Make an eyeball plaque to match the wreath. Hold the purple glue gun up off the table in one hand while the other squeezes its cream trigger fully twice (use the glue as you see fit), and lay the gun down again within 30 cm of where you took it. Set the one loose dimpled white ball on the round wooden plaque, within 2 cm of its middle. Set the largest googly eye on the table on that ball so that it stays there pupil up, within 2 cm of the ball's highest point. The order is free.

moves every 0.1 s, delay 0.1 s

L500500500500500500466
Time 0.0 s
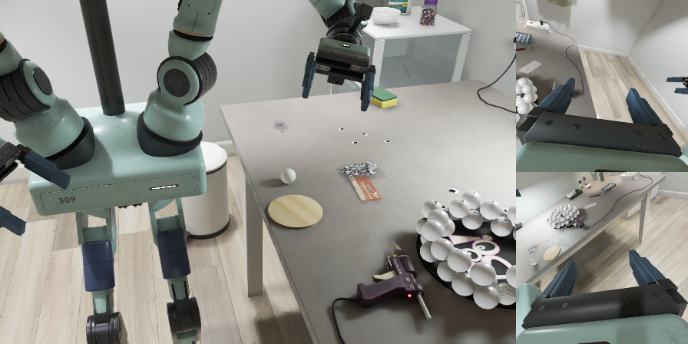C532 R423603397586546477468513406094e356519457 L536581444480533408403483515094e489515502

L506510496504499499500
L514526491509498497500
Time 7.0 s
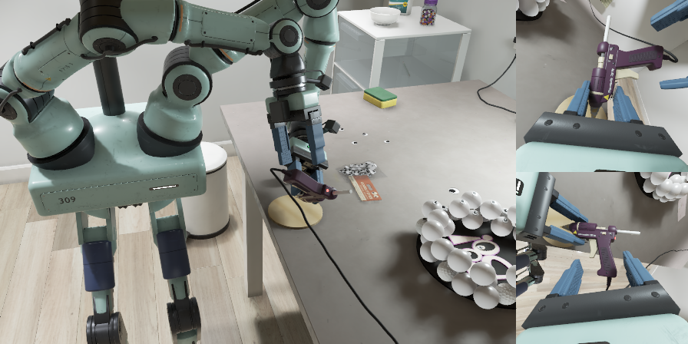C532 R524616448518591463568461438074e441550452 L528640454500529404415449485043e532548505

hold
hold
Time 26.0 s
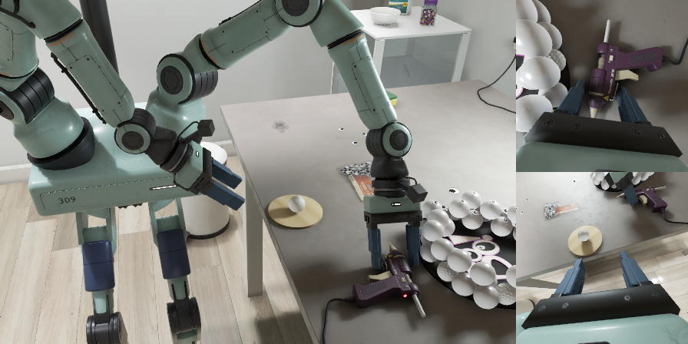C532 R493632445577564507510499400064e411530441 L566654417506587450400503493060e524546475

L500475508
L502463513499496499500
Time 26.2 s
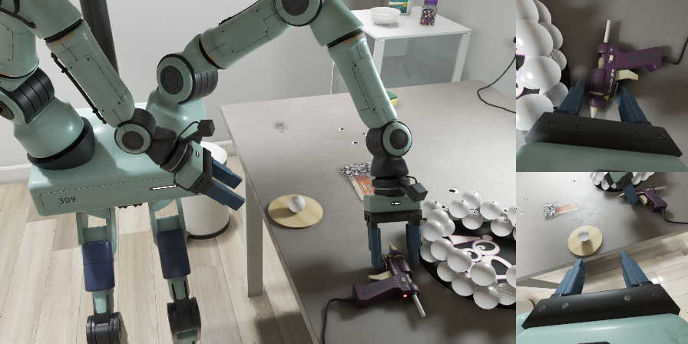C532 R493632445577564507510499400064e411530441 L566653418506587450400503493060e524545476

L507458519498492499500
L512465521497486498500
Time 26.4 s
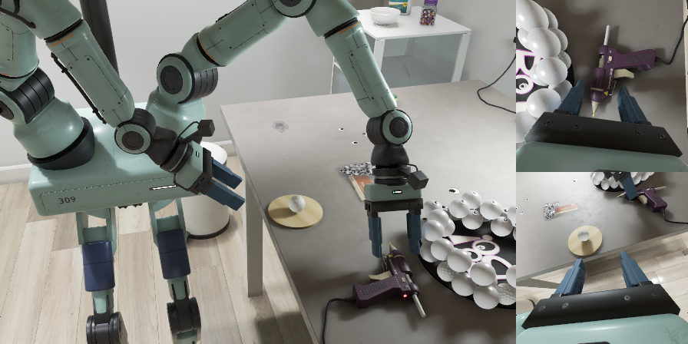C532 R493632445577564507510499400064e411530441 L567647420507586450400503492060e521540478

L517477523496482498500
L519487522496480498500
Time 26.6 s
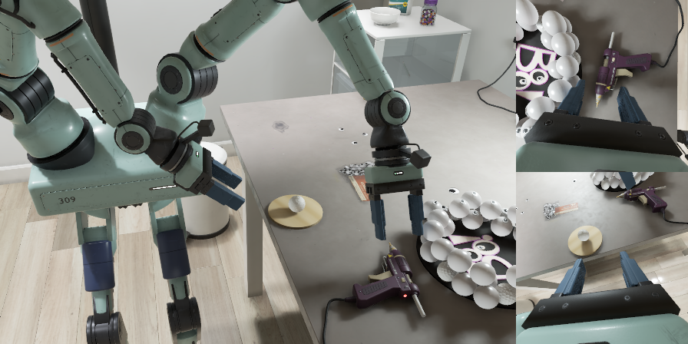C532 R493632445577564507510499400064e411530441 L569639423512585449401504484060e517535481

L520489523496479497500
L520488523496479497500
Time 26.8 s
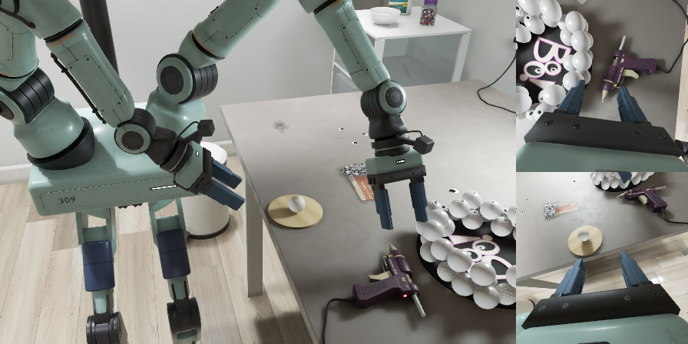C532 R493632445577564507510499400064e411530441 L572637427519584449404505472060e516533484

L519488523495479497500
L520489523495479497500
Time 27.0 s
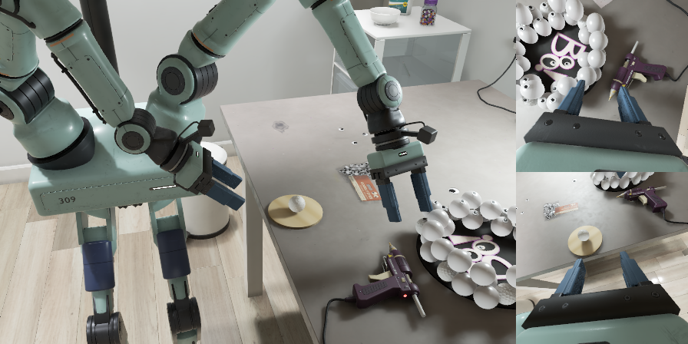C532 R493632445577564507510499400064e411530441 L575634432528582450409506459060e515531486

L520490524496479497500
L521490525496479497500
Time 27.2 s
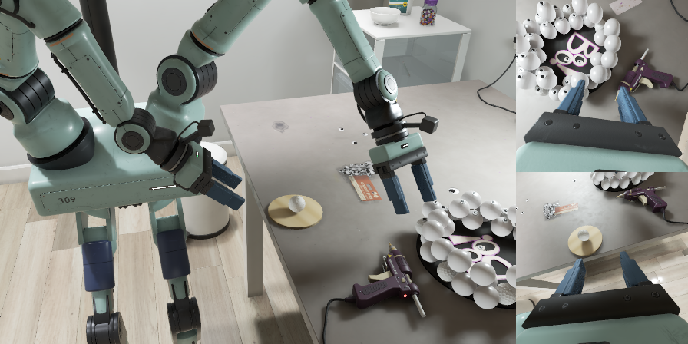C532 R493632445577564507510499400064e411530441 L579632436536580451415506447060e514530488

L522492528496479497500
L523493530495479497500
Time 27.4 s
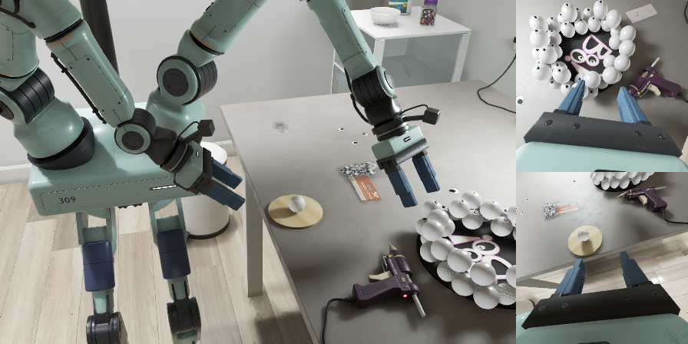C532 R493632445577564507510499400064e411530441 L583631440543578455423506436060e513529490

L525495532495479497500
L528498536496479497500
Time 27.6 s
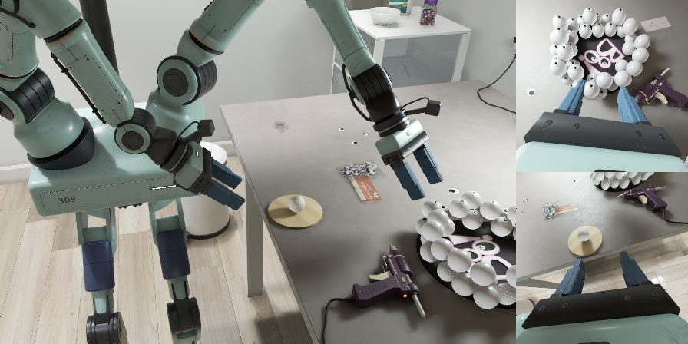C532 R493632445577564507510499400064e411530441 L587629446550576459432505427060e512528490

L531502540496480497500
L534508545496481497500
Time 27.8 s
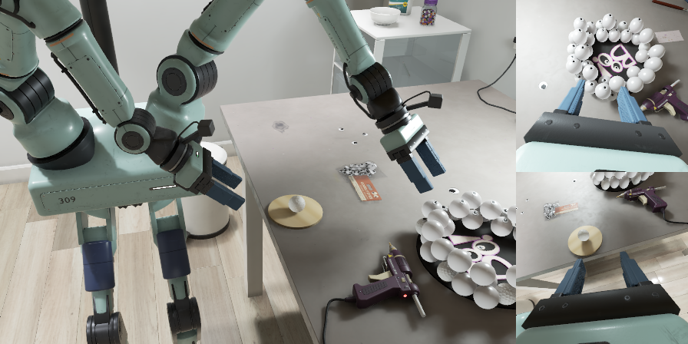C532 R493632445577564507510499400064e411530441 L591629452557574463442504418060e512529490

L536513548496482497500e519515501
L537519549497485497500
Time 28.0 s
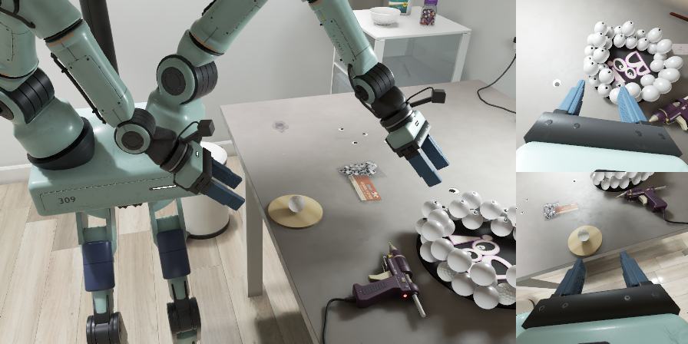C532 R493632445577564507510499400064e411530441 L597630459562572469452503412060e514530489

L536522548498487498500
L534528543498490498500
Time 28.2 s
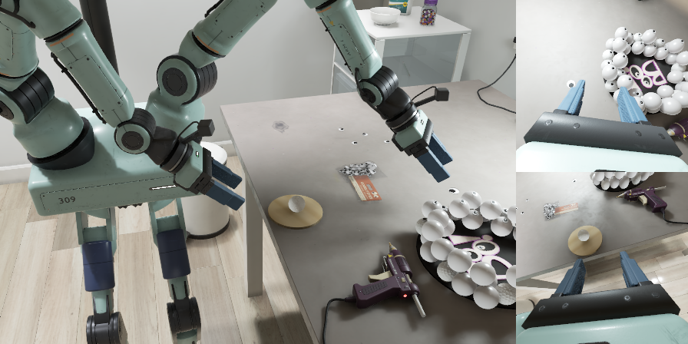C532 R493632445577564507510499400064e411530441 L604633468566570474462502408060e518533490

L530531535498492499500
L523532522499495499500
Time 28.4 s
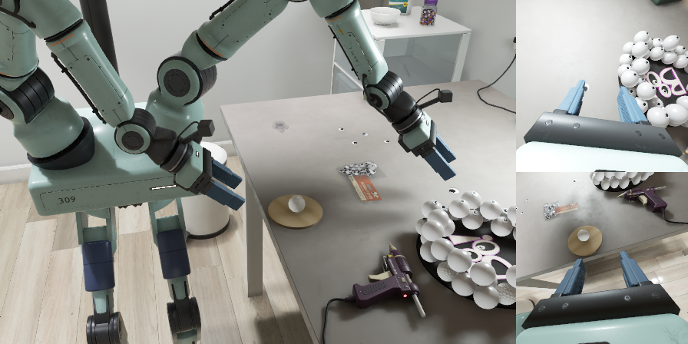C532 R493632445577564507510499400064e411530441 L610638476568569478468501405060e523538490

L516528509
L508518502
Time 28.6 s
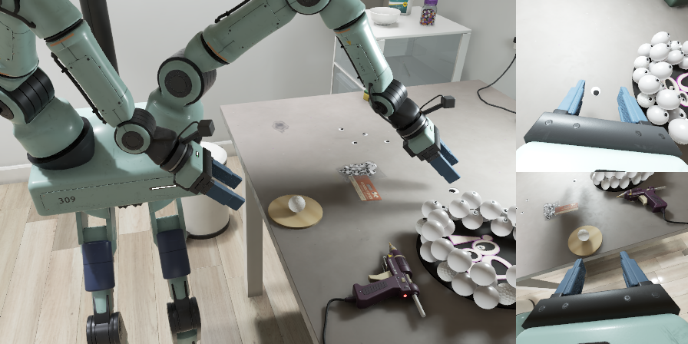C532 R493632445577564507510499400064e411530441 L615644482570569480472500404060e528544491

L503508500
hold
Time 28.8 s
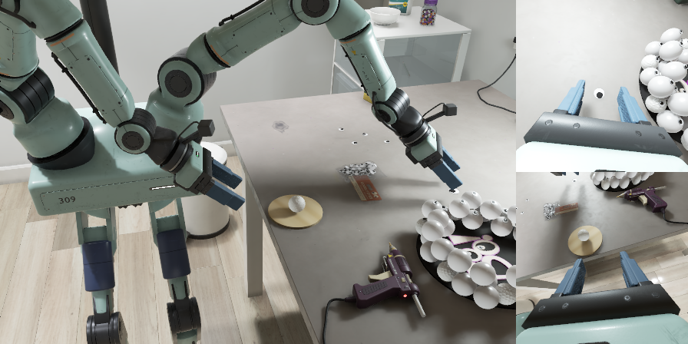C532 R493632445577564507510499400064e411530441 L617648482570569480473500404060e531548490

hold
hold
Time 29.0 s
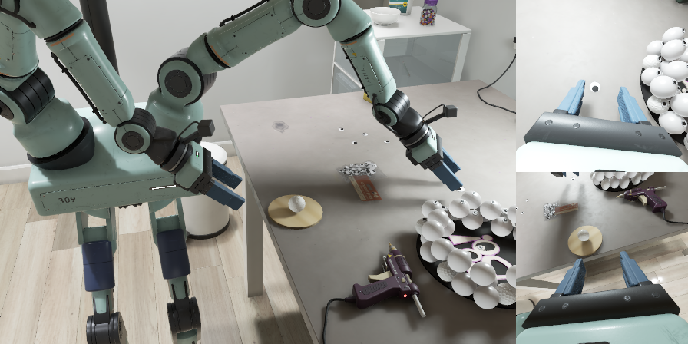C532 R493632445577564507510499400064e411530441 L617648482570569480473500404060e531548490

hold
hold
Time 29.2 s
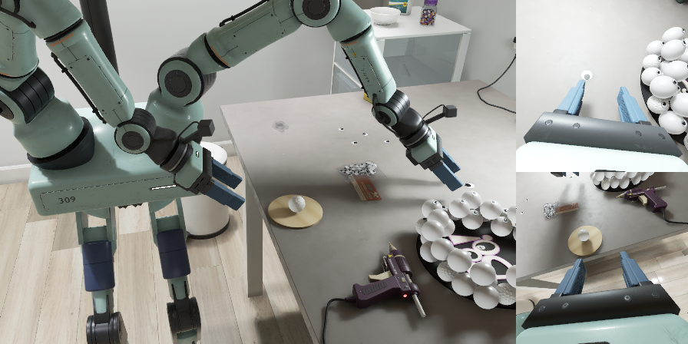C532 R493632445577564507510499400064e411530441 L617648482570569480473500404060e531548490

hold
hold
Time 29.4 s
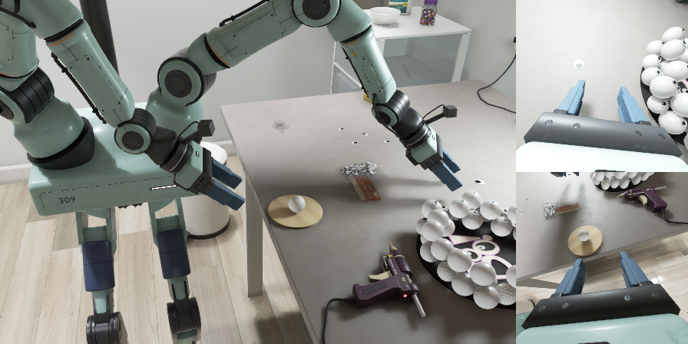C532 R493632445577564507510499400064e411530441 L617648482570569480473500404060e531548490

L512500506500496500484
L525500512499492499500
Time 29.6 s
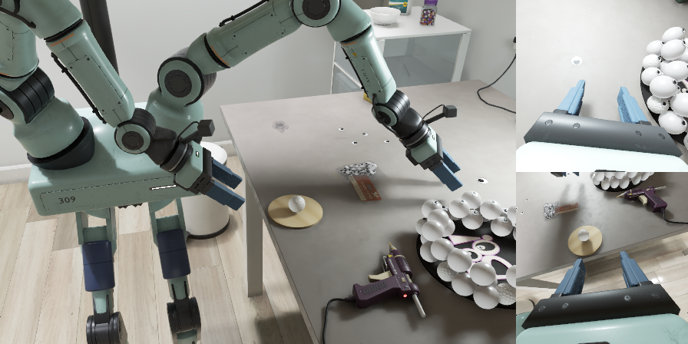C532 R493632445577564507510499400064e411530441 L617648482570569480473500404060e531548490

L536500518499488499500
L540500520500487499500
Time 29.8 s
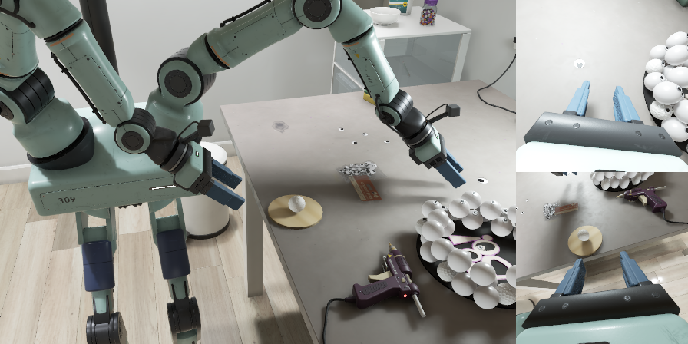C532 R493632445577564507510499400064e411530441 L621648484571568483477500403044e532550490

L539500520500488499500
L534500518500489499500
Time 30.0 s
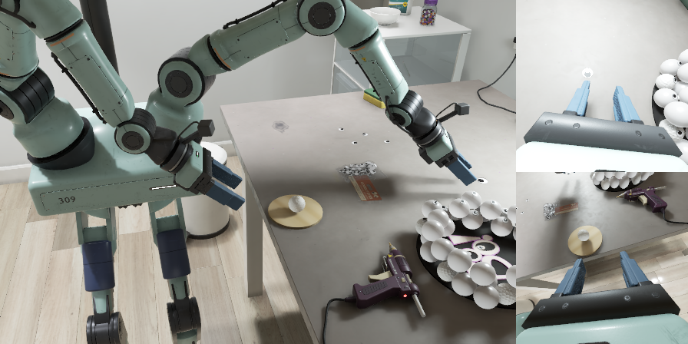C532 R493632445577564507510499400064e411530441 L628648487572568488484500401044e534554490

L522499512
L510499506
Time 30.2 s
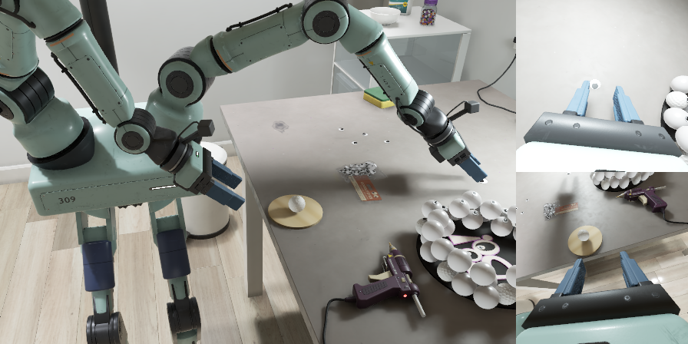C532 R493632445577564507510499400064e411530441 L635648491573568494491500400044e536558492

hold
hold
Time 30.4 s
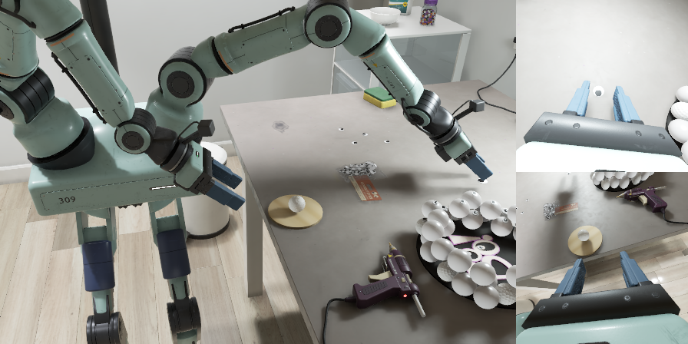C532 R493632445577564507510499400064e411530441 L637648492574568495494500400044e537559493

L507500503500499500500
L512500507
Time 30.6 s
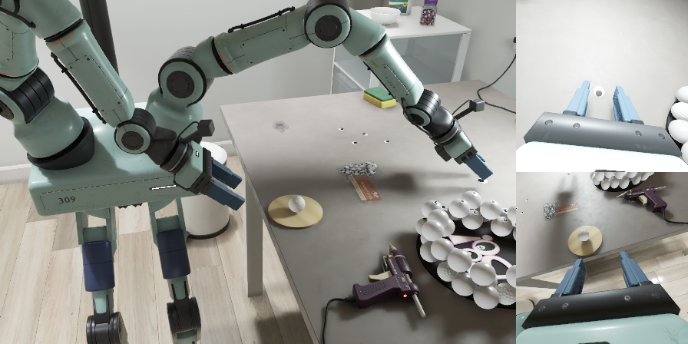C532 R493632445577564507510499400064e411530441 L637648492574567495494500400044e537559493

L512500507500498499500
hold
